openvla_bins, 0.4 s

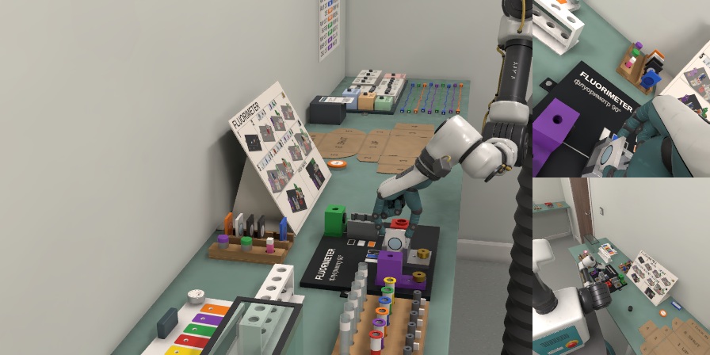R 259 106 1455, 2 94 34, -96 -8 27, 22, tips 15 21 124, 15 71 125, 7 45 63, -10 43 55, -22 42 51. Base. Camera 670, -3 -94 -34

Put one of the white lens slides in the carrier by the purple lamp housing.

129 131 129 128 128 128 20 128 122 129 127 133 129 128 128 128 128 128 128 128 128 128 128 128 128
